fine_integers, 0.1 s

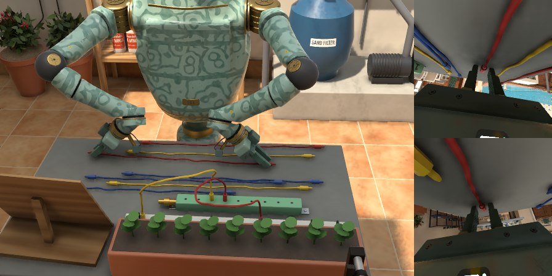R 314 -307 16, -4 -71 -70, 100 -5 -1, 24. L 340 264 17, 3 70 -71, -100 5 1, 24. Base. Camera 1610 230 993, -81 -10 -57, -10 99 -3
31377,-30698,1575,18014,17295,-7631,2410,33988,26381,1709,-17163,18020,7105,2356,0,0,0

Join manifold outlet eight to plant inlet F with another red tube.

31397,-30788,1435,18016,17296,-7625,2413,33949,26364,1622,-17160,18030,7102,2356,0,-3,0
